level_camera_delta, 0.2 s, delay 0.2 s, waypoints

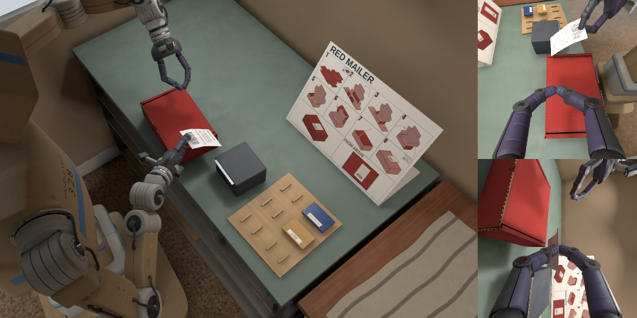R -153 1075 743, 35 26 90, 26 -95 18, 0, tips 0 -5 145, 0 6 146. L -180 1054 935, 35 72 -60, -86 0 -51, 0, tips 0 6 145, 0 -8 146. Base. Camera 1985, 0 84 53, 100 0 0

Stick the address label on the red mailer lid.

R452498579499500501500t500514493i500479489 L500500500t500498499i500503499 B500500500
